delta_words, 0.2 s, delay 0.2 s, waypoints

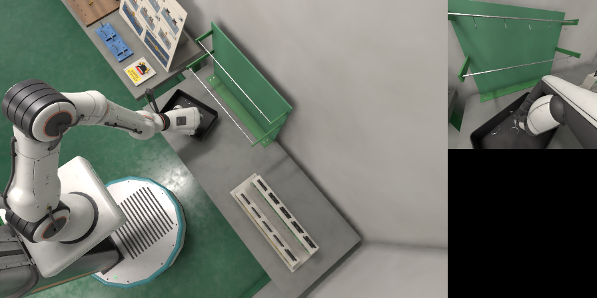R -135 1102 498, 4 84 54, 100 -2 -6, 0, tips 21 52 177, 24 70 177, 9 62 100, -14 58 89, -31 56 80. Base. Camera 1186, 0 96 28, 100 0 0

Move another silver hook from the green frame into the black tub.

R left 9 down 3 away 5 tipnear 2 ccw 3 tipleft 1t500505499i500502501m500500501r500500500l501500500 B500500500
